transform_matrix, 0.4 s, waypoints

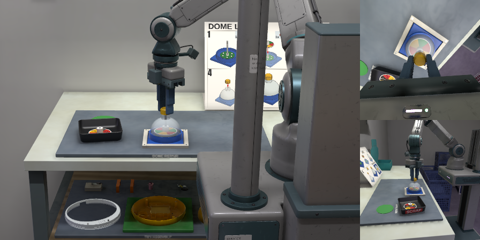R 473 281 106, -1 0 -100, -83 -56 0, 27. Base. Camera -1091 332 627, 94 -5 -33, -5 -100 1
matrix: 0.557 -0.830 -0.005 0.473 -0.830 -0.558 0.002 0.281 -0.005 0.003 -1.000 0.106; gripper: 0.027
base: 0.000 0.000 0.000

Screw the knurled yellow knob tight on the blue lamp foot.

matrix: -0.271 -0.963 -0.005 0.473 -0.963 0.271 -0.005 0.281 0.006 0.003 -1.000 0.106; gripper: 0.000
